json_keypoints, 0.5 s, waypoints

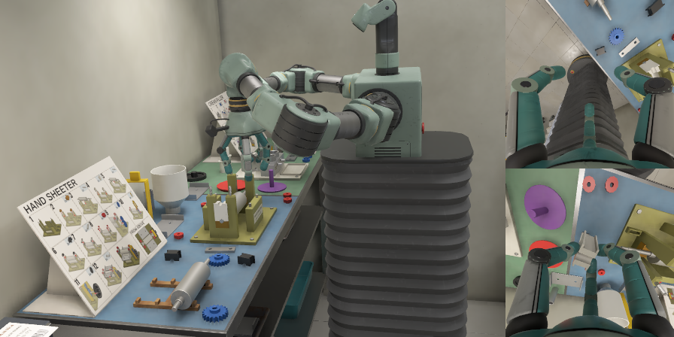R 470 -162 152, -1 -1 -100, 29 96 -1, 21, tips 0 -26 147, 15 8 146, -10 9 146. L 348 359 269, -1 0 -100, 98 -18 -1, 82, tips 0 49 147, 42 -24 147, -42 -25 147. Base. Camera -42 1666 669, 26 -92 -28, -96 -26 -7
{"right": {"points": [471.3, -161.4, 272.2, 463.7, -182.1, 152.5, 475.5, -142.5, 152.0], "thumb": [0.0, -25.5, 146.6], "index": [14.5, 7.7, 146.4], "middle": [-10.4, 9.4, 145.7]}, "left": {"points": [348.7, 359.2, 389.2, 397.8, 350.1, 268.8, 297.8, 367.9, 269.6], "thumb": [0.0, 49.2, 146.7], "index": [42.3, -24.3, 146.7], "middle": [-41.8, -24.6, 146.8]}, "base": [0.0, 0.0, 0.000]}

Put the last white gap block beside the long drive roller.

{"right": {"points": [481.2, -19.3, 342.7, 479.0, -33.3, 222.8, 480.1, -7.2, 222.6], "thumb": [0.0, -8.5, 139.8], "index": [11.9, -2.0, 143.3], "middle": [-8.4, -2.3, 142.4]}, "left": {"points": [415.9, 473.1, 276.7, 471.3, 471.3, 156.3, 359.1, 474.9, 157.0], "thumb": [0.0, 54.2, 146.7], "index": [47.3, -27.3, 146.7], "middle": [-46.8, -26.6, 146.8]}, "base": [-0.2, -0.3, 0.000]}
